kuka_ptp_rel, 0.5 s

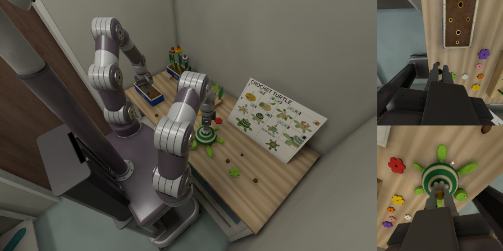R joints -30 23 42 81 0 35 75, 412 13 115, 1 0 -100, -71 -71 -1, 21. L joints 44 9 30 110 -4 28 37, 296 429 176, 2 6 -100, 98 -21 1, 13. Torso joints 753. Base. Camera -7 -387 876, 36 49 -79, 77 -64 -4

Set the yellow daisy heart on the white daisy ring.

R: PTP_REL {A1 -0.09, A2 0.95, A3 0.40, A4 -0.37, A5 -0.01, A6 -0.98, A7 0.10}
R: GRIP(0.4)
L: GRIP(0.0)
